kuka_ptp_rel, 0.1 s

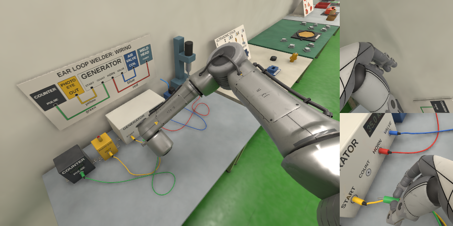R joints 82 53 -107 102 -140 61 14, 663 -230 74, 62 40 -67, 16 -90 -40, 0, tips 18 41 123, 20 62 124, 7 49 67, -11 47 60. L joints 14 54 39 121 -107 82 -72, 535 385 476, 62 -77 -14, -66 -61 44, 104, tips 9 10 133, 25 -112 135, 6 -113 135, -11 -113 131. Torso joints 742. Base. Camera 243 -51 704, 54 -45 -71, -70 -72 -7

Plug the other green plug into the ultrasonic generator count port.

R: PTP_REL {A1 -0.81, A2 -0.05, A3 0.26, A4 -3.12, A5 1.40, A6 -1.45, A7 -0.98}
R: GRIP(0.1)
